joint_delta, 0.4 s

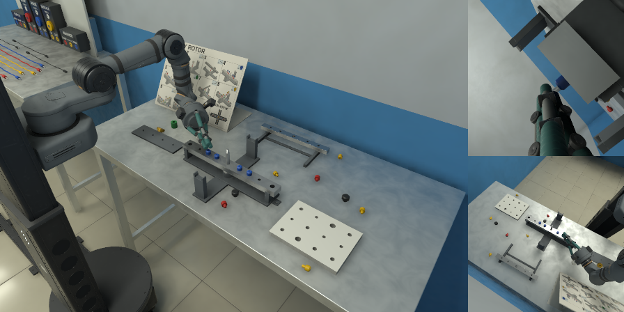R joints 11 -5 77 100 -98 102 -126, 401 -322 93, -49 -86 -11, 2 11 -99, 4. Torso joints 797. Base. Camera -277 -1012 777, 61 51 -61, 64 -77 -1

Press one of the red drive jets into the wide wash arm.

R537504333643534362798540
